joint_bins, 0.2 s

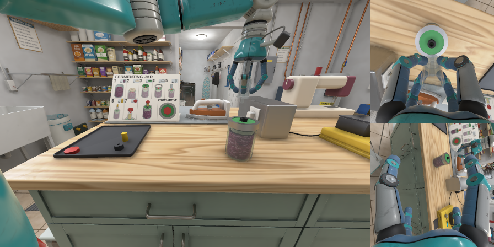R joints 31 60 10 119 -64 86 -129, 374 -255 311, 15 83 -54, 98 -5 19, 126, tips 0 -73 123, 72 0 123, 0 72 123, -72 0 123. L joints 90 39 -65 69 -88 100 -122, 553 173 217, 0 1 -100, -98 -18 0, 26, tips 0 19 122, 19 0 122, 0 -20 123, -20 0 122. Torso joints 508. Base. Head 40 19. Camera 147 60 244, 72 61 -33, 65 -76 0

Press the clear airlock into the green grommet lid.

128 128 128 128 128 128 128 255 128 128 128 128 128 128 128 128 128 128 128 128 124 126 127 134 126 124 134 23 128 128 128 128 128 128 128 128 128 128 128 128 128 128 128 128 128 128
